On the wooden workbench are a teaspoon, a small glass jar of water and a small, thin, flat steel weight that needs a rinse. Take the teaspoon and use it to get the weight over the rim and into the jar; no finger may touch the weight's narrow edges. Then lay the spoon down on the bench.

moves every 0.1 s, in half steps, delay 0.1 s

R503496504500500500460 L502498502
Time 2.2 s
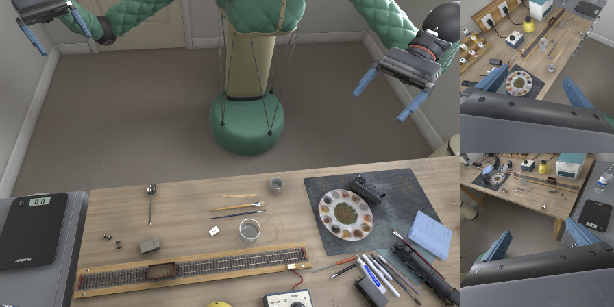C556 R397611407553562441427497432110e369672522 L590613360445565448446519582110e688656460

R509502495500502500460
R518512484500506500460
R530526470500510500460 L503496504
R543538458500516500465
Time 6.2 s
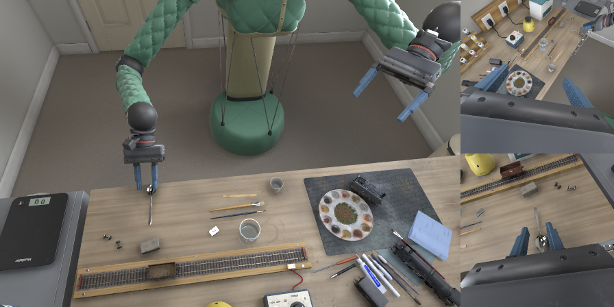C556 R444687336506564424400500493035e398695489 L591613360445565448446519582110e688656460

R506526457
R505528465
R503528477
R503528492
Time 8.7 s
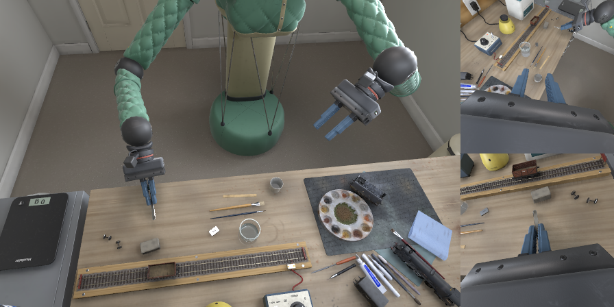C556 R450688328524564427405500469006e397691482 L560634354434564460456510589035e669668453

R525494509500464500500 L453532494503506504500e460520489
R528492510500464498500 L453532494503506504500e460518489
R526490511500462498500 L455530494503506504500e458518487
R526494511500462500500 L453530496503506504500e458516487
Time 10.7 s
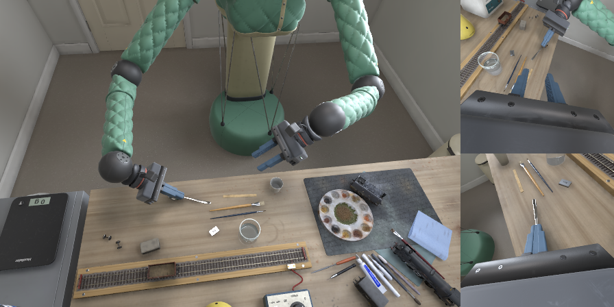C556 R470695337577563489486500401000e403682465 L524660348424560477471500596035e642678447

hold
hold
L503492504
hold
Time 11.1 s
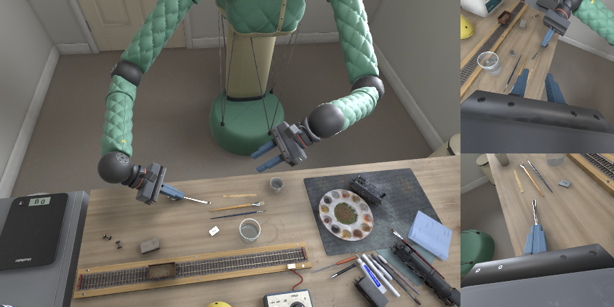C556 R469695337577563490487500401000e403682465 L524660348424560477471500596035e642679447

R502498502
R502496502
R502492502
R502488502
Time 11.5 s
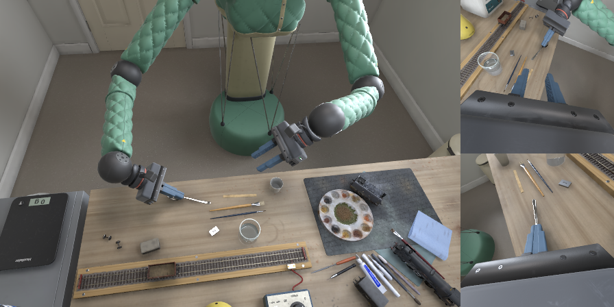C556 R469694337577563490487500401000e403682465 L524660348424560477471500596035e642678447

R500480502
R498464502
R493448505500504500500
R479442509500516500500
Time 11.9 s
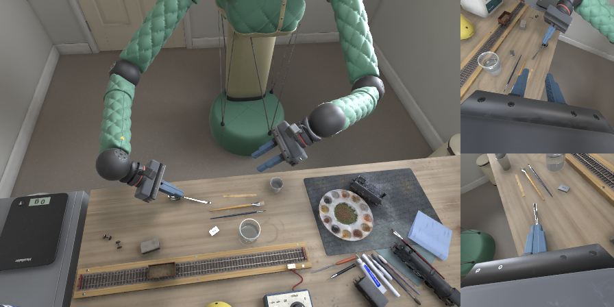C556 R469688337577563489485500401000e401680464 L524660348424560477471500596035e642678447

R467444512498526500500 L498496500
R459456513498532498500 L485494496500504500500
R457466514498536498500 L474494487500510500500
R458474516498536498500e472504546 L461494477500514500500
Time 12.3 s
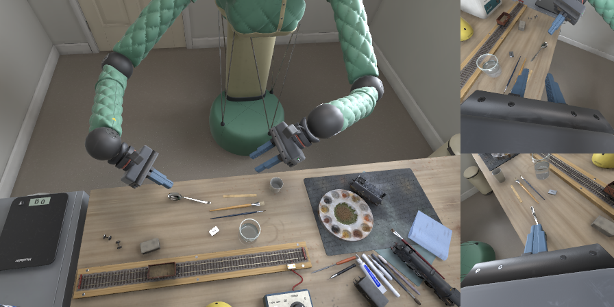C556 R461679339573563473466499406000e394678471 L522659347423560479473500596035e641678446

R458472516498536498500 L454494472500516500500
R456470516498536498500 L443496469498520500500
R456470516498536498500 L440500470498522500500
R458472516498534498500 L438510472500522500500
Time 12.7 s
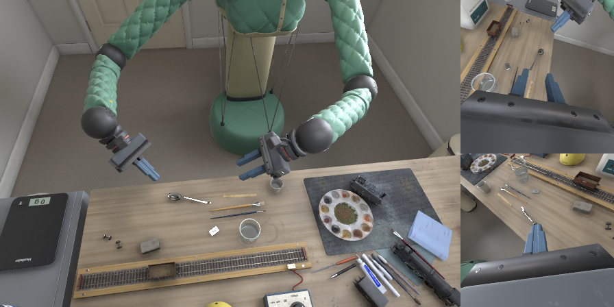C556 R452674342564562454442498418000e385676483 L511659340421560489486500599035e630672440

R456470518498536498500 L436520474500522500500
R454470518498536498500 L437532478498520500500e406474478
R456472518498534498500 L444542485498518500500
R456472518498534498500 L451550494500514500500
